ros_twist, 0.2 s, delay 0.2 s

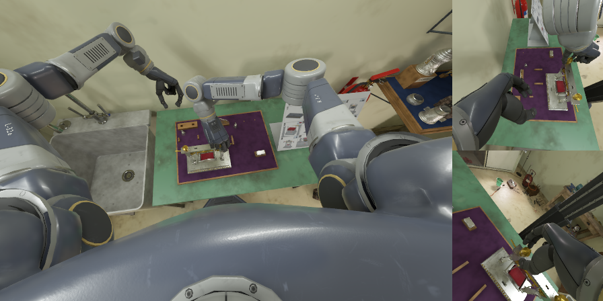R 365 -30 253, 1 0 -100, -93 -37 -1, 31, tips 15 24 124, 24 70 126, 7 69 125, -10 40 66, -21 40 59. L 530 146 332, -51 10 -86, -34 89 30, 32, tips 15 -23 124, 23 -70 126, 7 -70 125, -10 -40 66, -22 -39 60. Base. Head -9 67. Camera 93 -8 824, 38 -6 -92, -15 -99 0

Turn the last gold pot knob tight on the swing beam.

right_twist: {linear: {x: 0.000, y: 0.000, z: 0.005}, angular: {x: 0.00, y: 0.00, z: 0.07}}
right_gripper: {position: 0.016}
right_thumb: {thumb_x: 0.000, thumb_y: 0.019, thumb_z: -0.001}
right_index: {index_x: 0.000, index_y: -0.021, index_z: 0.001}
right_middle: {middle_x: 0.000, middle_y: -0.022, middle_z: 0.000}
right_ring: {ring_x: 0.000, ring_y: 0.000, ring_z: 0.000}
right_little: {little_x: 0.000, little_y: 0.000, little_z: 0.000}
left_twist: {linear: {x: 0.000, y: 0.000, z: 0.000}, angular: {x: 0.00, y: 0.00, z: 0.00}}
left_gripper: {position: 0.032}
left_thumb: {thumb_x: 0.000, thumb_y: 0.000, thumb_z: 0.000}
left_index: {index_x: 0.000, index_y: 0.000, index_z: 0.000}
left_middle: {middle_x: 0.000, middle_y: 0.000, middle_z: 0.000}
left_ring: {ring_x: 0.000, ring_y: 0.000, ring_z: 0.000}
left_little: {little_x: 0.000, little_y: 0.000, little_z: 0.000}
cmd_vel: {linear: {x: 0.000, y: 0.000}, angular: {z: 0.00}}
head: {pan: 0.00, tilt: 0.00}
